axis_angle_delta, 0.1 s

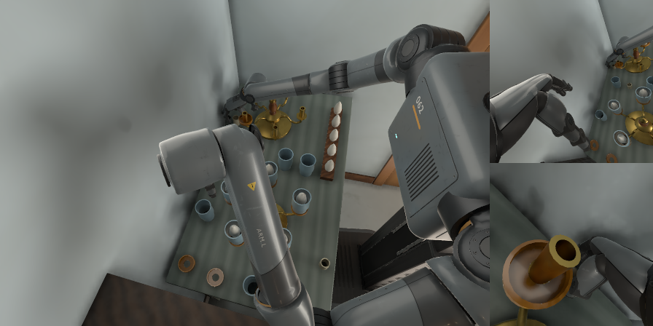R 589 -496 38, 0 -1 -100, 100 0 0, 47, tips 17 15 124, 26 78 125, 6 79 124, -13 40 66. L 559 48 524, 0 -1 -100, -62 78 -1, 96, tips 17 13 122, 29 -106 123, 6 -107 125, -13 -40 67. Base. Camera 394 319 1018, 12 -51 -86, -99 -9 -8

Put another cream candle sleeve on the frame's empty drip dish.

right position: 0.0 0.0 0.0; gripper: 4.4; thumb: 0.0 0.3 0.0; index: -0.1 -0.3 0.0; middle: 0.0 -0.2 0.0; ring: 0.0 0.0 0.0
left position: 0.0 0.0 0.0; thumb: 0.0 0.0 0.0; ring: 0.0 0.0 0.0
base: 0.0 0.0 0.0
